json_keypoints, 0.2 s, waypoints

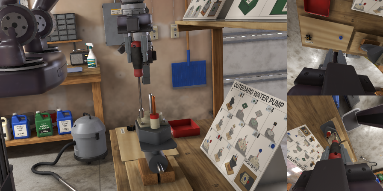R 375 -138 416, 0 0 -100, -96 27 0, 33. L 437 184 284, 0 0 -100, 1 -100 0, 19. Base. Camera 267 -1110 533, 12 97 -23, 99 -14 -7
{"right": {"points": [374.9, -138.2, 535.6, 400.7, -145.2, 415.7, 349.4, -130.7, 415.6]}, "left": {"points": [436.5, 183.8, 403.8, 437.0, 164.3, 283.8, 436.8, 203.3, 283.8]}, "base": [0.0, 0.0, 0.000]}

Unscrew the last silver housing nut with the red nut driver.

{"right": {"points": [378.4, -132.2, 519.6, 387.5, -135.0, 399.6, 368.2, -129.6, 399.7]}, "left": {"points": [436.8, 184.5, 403.5, 437.3, 164.8, 283.5, 437.1, 203.9, 283.5]}, "base": [0.2, -0.1, 0.000]}
